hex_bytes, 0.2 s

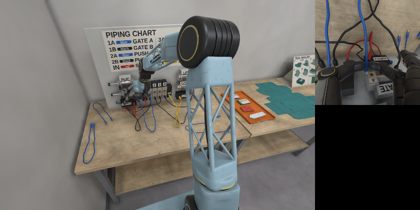R -139 585 770, -28 94 18, -93 -23 -29, 6, tips 0 -17 158, 30 93 177, 0 12 161, -30 94 177. Base. Head -16 40. Camera 750, 0 64 77, 100 0 0

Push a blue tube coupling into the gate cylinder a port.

793809845800800800FFF8007D981A8007E781580084D8408007F280E800800800800800
